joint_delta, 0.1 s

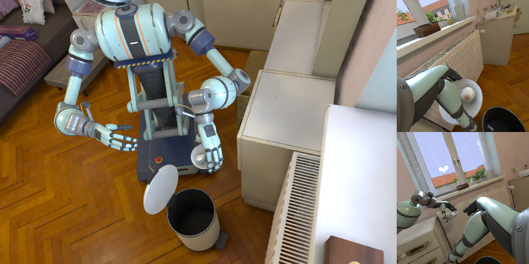R joints 39 31 -30 110 -98 51 -150, 529 -14 852, -18 85 -50, 88 37 30, 96, tips 15 -12 123, 21 106 124, 4 106 125, -13 107 122. L joints 51 36 -31 104 32 -92 60, 640 243 797, 15 -24 -96, -92 -39 -5, 96, tips 14 14 121, 21 -104 124, 4 -105 125, -13 -101 122. Torso joints 180. Camera 1115 298 1600, -59 -7 -80, 7 99 -14

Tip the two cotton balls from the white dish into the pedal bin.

L504464468451519574434493t500497501i499503501m500504501r500502500
